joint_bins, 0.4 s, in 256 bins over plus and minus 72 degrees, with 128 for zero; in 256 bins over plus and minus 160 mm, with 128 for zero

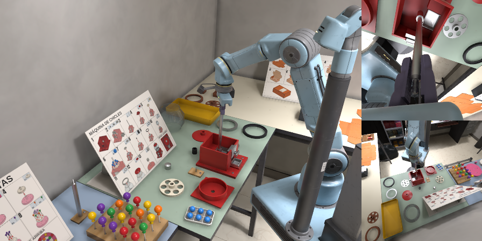R joints -61 19 -39 108 -4 67 105, 438 218 263, 0 1 -100, 95 -30 0, 13. Torso joints 510. Base. Camera -616 843 918, 80 -33 -50, -38 -92 0

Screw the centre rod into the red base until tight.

112 132 107 130 136 129 204 0 128 128 128 128
